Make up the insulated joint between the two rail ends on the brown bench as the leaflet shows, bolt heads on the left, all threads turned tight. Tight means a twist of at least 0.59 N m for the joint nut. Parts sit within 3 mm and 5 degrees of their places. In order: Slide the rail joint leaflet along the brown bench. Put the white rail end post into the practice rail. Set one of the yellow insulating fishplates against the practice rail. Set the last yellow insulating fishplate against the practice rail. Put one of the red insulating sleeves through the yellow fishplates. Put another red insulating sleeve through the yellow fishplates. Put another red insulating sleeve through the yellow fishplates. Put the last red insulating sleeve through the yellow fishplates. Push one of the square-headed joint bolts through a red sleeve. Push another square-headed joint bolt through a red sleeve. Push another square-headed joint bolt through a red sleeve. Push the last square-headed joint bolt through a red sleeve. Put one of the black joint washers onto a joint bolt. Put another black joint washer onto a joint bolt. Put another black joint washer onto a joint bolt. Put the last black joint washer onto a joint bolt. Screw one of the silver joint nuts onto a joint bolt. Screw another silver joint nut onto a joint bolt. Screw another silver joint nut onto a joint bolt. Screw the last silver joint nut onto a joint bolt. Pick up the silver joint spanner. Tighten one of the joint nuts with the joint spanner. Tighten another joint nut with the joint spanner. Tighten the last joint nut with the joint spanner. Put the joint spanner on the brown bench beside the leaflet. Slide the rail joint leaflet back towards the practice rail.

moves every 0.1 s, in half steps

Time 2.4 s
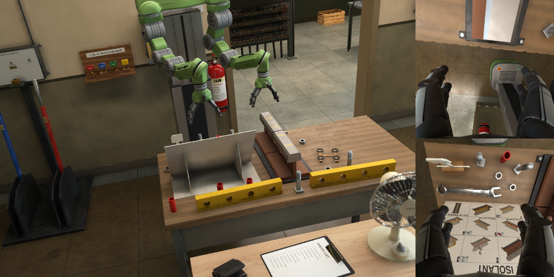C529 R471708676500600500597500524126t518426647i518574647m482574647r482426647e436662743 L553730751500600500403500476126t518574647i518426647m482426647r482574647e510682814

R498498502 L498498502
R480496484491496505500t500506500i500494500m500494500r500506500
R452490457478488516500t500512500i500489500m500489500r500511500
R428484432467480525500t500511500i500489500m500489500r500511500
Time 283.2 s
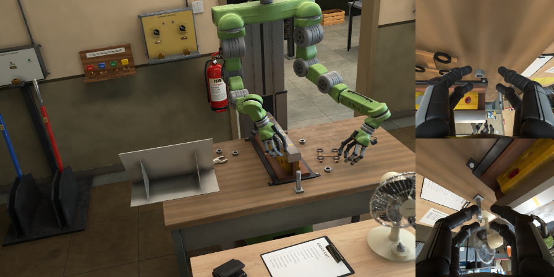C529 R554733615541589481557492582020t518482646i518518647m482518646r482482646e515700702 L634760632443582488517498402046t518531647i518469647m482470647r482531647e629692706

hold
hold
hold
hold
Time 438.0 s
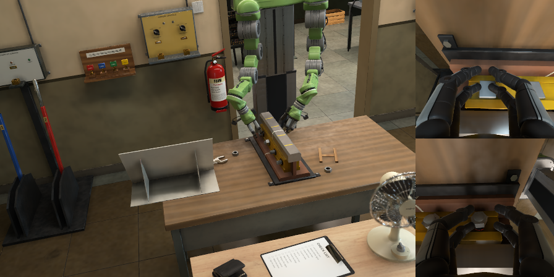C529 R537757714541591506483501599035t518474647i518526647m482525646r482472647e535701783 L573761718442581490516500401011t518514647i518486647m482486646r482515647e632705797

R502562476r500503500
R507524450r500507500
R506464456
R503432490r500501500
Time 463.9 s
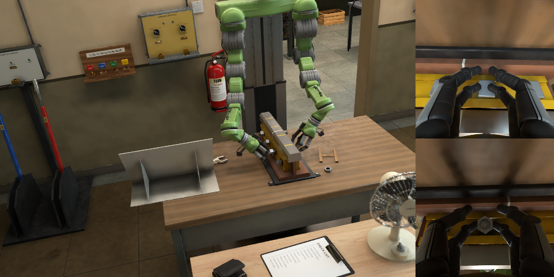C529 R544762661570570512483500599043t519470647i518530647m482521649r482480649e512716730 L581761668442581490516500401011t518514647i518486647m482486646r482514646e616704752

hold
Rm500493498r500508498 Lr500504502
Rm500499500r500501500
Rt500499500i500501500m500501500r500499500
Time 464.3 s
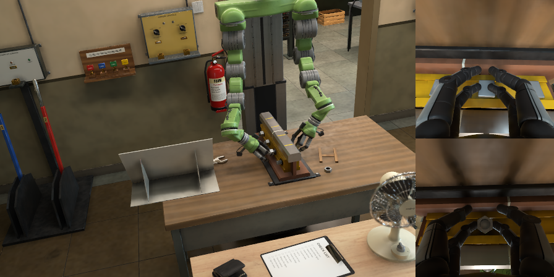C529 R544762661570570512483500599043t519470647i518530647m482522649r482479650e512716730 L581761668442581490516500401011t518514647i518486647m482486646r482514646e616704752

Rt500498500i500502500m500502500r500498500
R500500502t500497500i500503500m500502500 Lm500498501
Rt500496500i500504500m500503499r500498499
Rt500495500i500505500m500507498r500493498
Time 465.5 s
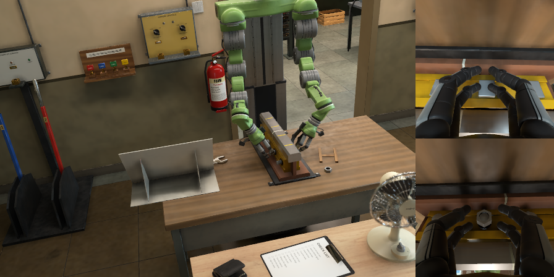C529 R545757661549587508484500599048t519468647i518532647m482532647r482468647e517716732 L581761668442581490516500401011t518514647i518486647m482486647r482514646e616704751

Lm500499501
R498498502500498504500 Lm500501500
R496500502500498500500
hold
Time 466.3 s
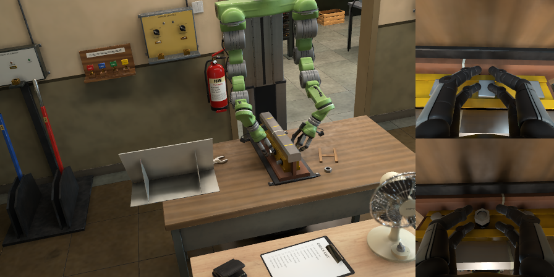C529 R545756663542591507483500599039t519472647i518527647m482528647r482472647e518716733 L581761668442581490516500401011t518514647i518486647m482486647r482514647e616704752

R494498519t500504499i500495499m500495499r500505499
R494520516t500510497i500487496m500486496r500513496
R497558508t500501500i500499500m500499500r500501500 L492500501
R499572490i500503501m500503501r500500501
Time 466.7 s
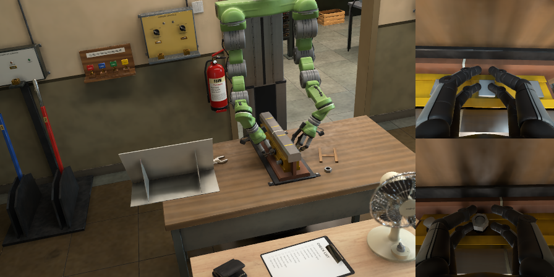C529 R545762664542590507483501599027t519478646i518521645m482521645r482469647e518717736 L581761668442581490516500401011t518514647i518486647m482486646r482514647e616703752

R504550464r500504501
R505490450r500506500
R503440468t500499500r500502500 Lr500506501
R497432508i500501500
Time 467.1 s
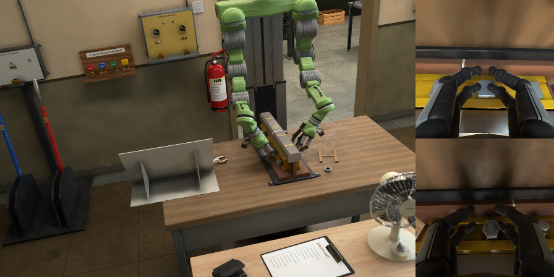C529 R546759658542591507483500598034t519475646i518525647m482533648r482475647e518715730 L581761668442581490516500401011t518514647i518486647m482486646r482513646e616704752

R492454543r500499500
R488506555m500493498
R492556535m500498500
R498568496
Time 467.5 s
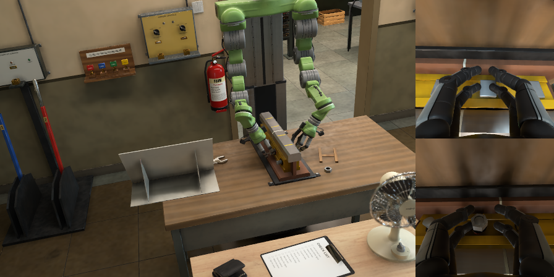C529 R545762665542590506483501599035t519475646i518525647m482525646r482467647e518717737 L581761669442581490516500401011t518514647i518486647m482486646r482517647e616704752

R504550460r500506499 Lr500502502
R507494448r500507499 Lr500502502
R503442470r500502500 Lr500502502
R497432510
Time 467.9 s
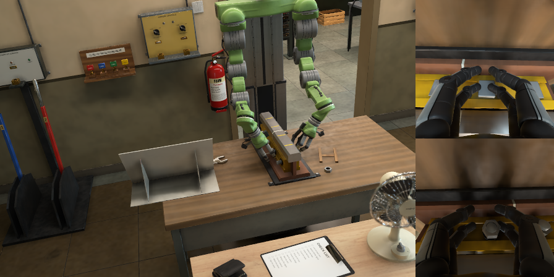C529 R546759658542591508483500598035t519475646i518526647m482533648r482475646e518715730 L581761668442581490516500401011t518514647i518486647m482486646r482514646e616704752

R491452545m500495498
R488506555m500493498
R492558535m500498499
R499570494
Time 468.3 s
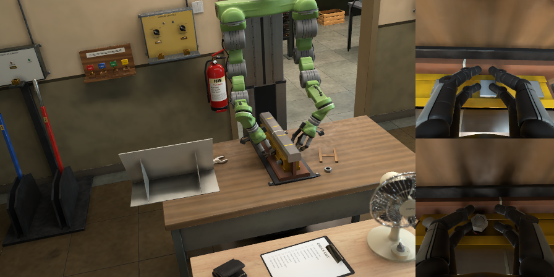C529 R545762665542590506483501599035t519475646i518526647m482525646r482468647e518717737 L581761669442581490517500401011t518514647i518486647m482486646r482516648e616704752

R504548460m500501500
R507492450r500507499 Lr500501501
R503442470r500502499
R497432512 Lr500502501
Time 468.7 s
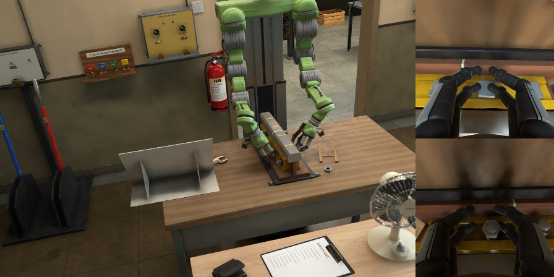C529 R546759658542591508483500598035t519475646i518526647m482533648r482475646e518715730 L581761668442581490517500401011t518514647i518486647m482486646r482514647e616704752

R491452545m500494499r500499500
R488506555m500493499
R492558535m500498500
R498570496
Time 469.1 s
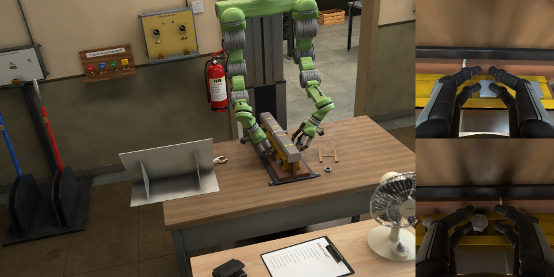C529 R545762665542590506483501599035t519475646i518526647m482525646r482468647e518717737 L581761669442581490517500401011t518514647i518486647m482486646r482516647e616704752

R504550460r500506500
R505494448r500507499
R503442470r500502500 Lr500501500
R497430512 Lr500501501
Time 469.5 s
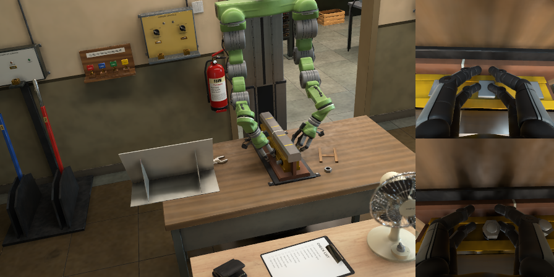C529 R546759658542591508483500598035t519475646i518526647m482533648r482475646e518715730 L581761668442581490516500401011t518514647i518486647m482486646r482514646e616704752

R491452547
R488506555m500493498
R492558535m500498499
R498570496
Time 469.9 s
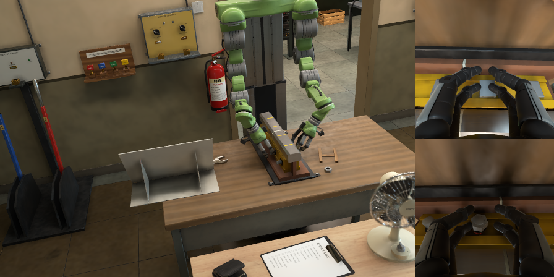C529 R545762665542590506483501599035t519475646i518526647m482525646r482468647e518717737 L581761669442581490517500401011t518514647i518486647m482486646r482515647e616704752

R504550460
R505492448m500500501r500507499
R503442470r500502499
R497430512
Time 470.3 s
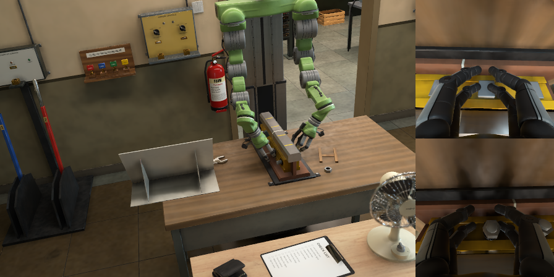C529 R546759658542591508483500598035t519475646i518526646m482533649r482475646e518715730 L581761668442581490516500401011t518514647i518486647m482485647r482513646e616704752

R491454547r500499500 Lm500501500
R488506555m500493498
R493558533m500498499
R498570496
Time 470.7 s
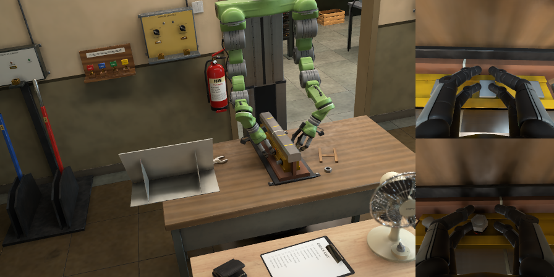C529 R545762665542590506483501599035t519475646i518526646m482525646r482468647e518717737 L581761669442581490517500401011t518514647i518486647m482486646r482515647e616704752

R504548460r500506500
R507492450r500507499
R503442472r500503500
R497432512r500501500
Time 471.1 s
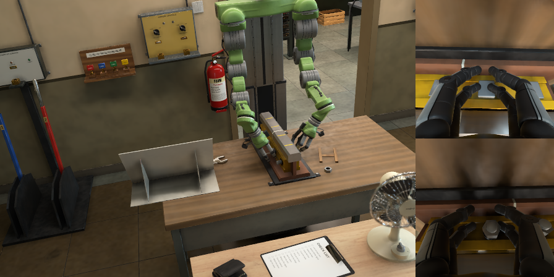C529 R546759658542591507483500598035t519475646i518525646m482533648r482475646e518715730 L581761668442581490516500401011t518514647i518486647m482485647r482513646e616704752

R491454545r500499500
R488506555m500493499
R492558535m500498500 Lr500501500
R498570496
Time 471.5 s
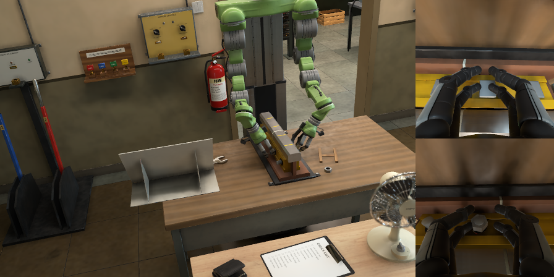C529 R545762665542590506483501599035t519475646i518525646m482525647r482468647e518717737 L581761669442581490517500401011t518514647i518486647m482486647r482515647e616704752

R504548460m500501500r500506500
R505492448r500507499 Lr500499500
R505442472r500503500 Lr500500501
R499432512r500501500
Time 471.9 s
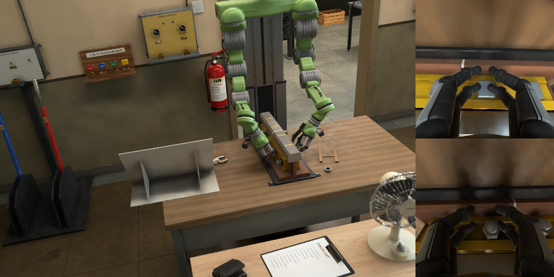C529 R547759658542591508483500598035t519475646i518526646m482533648r482475646e518715730 L581761668442581490516500401011t518514647i518486647m482485647r482513646e616704752

R491452547m500494498r500499500
R488506555m500492498
R493558533m500498500
R498570496r500501500
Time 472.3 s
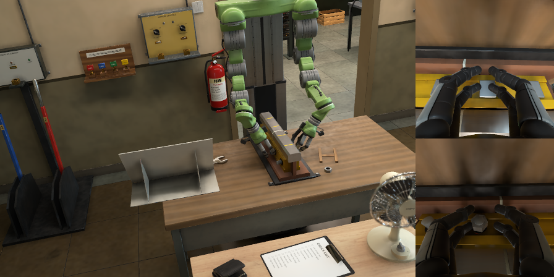C529 R546762665542590506483501599035t519475646i518526646m482525646r482468647e518717737 L581761669442581490517500401011t518514647i518486647m482486647r482515647e616704752

R504548460r500506500
R505512448r500507499
R505502472r500503500 Lr500500501
R500500496r500501500
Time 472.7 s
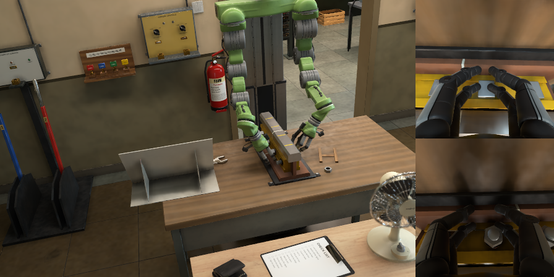C529 R547766657542591508483500598035t519475646i518526646m482526647r482475647e518716730 L581761668442581490516500401011t518514647i518486647m482485647r482513646e616704752

Rr500499500
Lr500501501
R500490502 Lr500501501
R500456500
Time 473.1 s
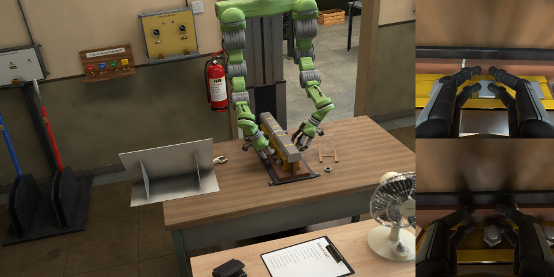C529 R547765658542591507483500598035t519475646i518525646m482526647r482474647e518716730 L581761668442581490517500401011t518514647i518486647m482486647r482514647e616704752

R497430508
R493442533
R489482553m500491498 Lr500502501
R491540545m500497499
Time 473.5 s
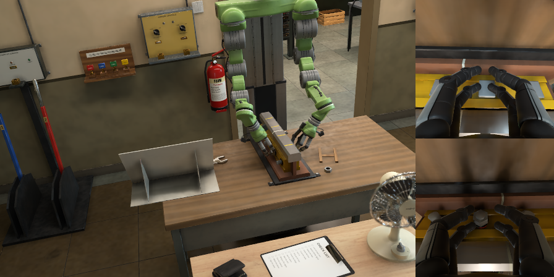C529 R546757664542591506483501599035t519475646i518525646m482525647r482473647e518715735 L581761668442581490516500401011t518514647i518486647m482486647r482514647e616704752

R495568512
R501560474r500504500
R507518450r500508499
R506460458
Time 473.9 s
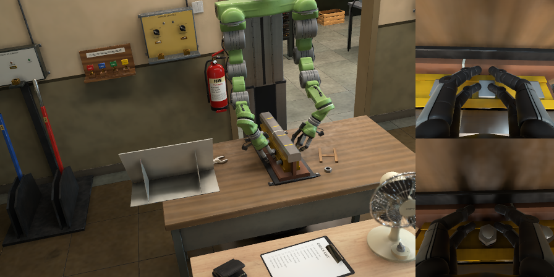C529 R547764659542590508483500598035t519475646i518526646m482526646r482475646e518716732 L581761668442581490517500401011t518514647i518486647m482486647r482514646e616704752

R501430492r500501500
R493440531
R488480555m500492498r500499500
R489540545
